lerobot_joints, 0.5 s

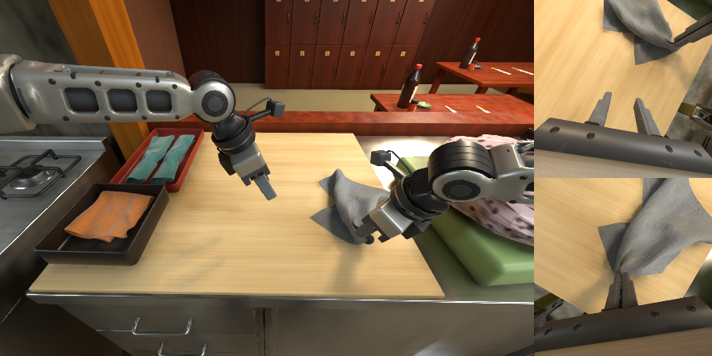R joints 111 61 -125 125 79 -52 28, 407 -197 43, 27 22 -94, 63 -78 0, 2. L joints 103 26 -104 96 103 -57 -7, 470 2 107, 11 -38 -92, -96 -28 0, 40. Torso joints 474. Base. Head 0 40. Camera 125 0 415, 77 0 -64, 0 -100 0
{"right_j1.pos": 110.9, "right_j2.pos": 60.8, "right_j3.pos": -124.7, "right_j4.pos": 125.5, "right_j5.pos": 79.0, "right_j6.pos": -52.3, "right_j7.pos": 27.6, "right_grip.pos": 2, "left_j1.pos": 102.5, "left_j2.pos": 26.3, "left_j3.pos": -103.9, "left_j4.pos": 96.3, "left_j5.pos": 103.1, "left_j6.pos": -57.4, "left_j7.pos": -6.7, "left_grip.pos": 36, "t1.pos": 474.2, "forward.pos": 0.0, "left.pos": 0.0, "turn_left.pos": 0.0, "pan.pos": 0.0, "tilt.pos": 39.9}

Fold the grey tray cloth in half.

{"right_j1.pos": 108.6, "right_j2.pos": 64.8, "right_j3.pos": -122.2, "right_j4.pos": 124.7, "right_j5.pos": 82.9, "right_j6.pos": -50.3, "right_j7.pos": 12.3, "right_grip.pos": 3, "left_j1.pos": 94.9, "left_j2.pos": 12.6, "left_j3.pos": -100.9, "left_j4.pos": 81.3, "left_j5.pos": 105.5, "left_j6.pos": -57.6, "left_j7.pos": -22.2, "left_grip.pos": 36, "t1.pos": 473.2, "forward.pos": -0.1, "left.pos": 0.0, "turn_left.pos": 0.0, "pan.pos": 0.0, "tilt.pos": 39.9}
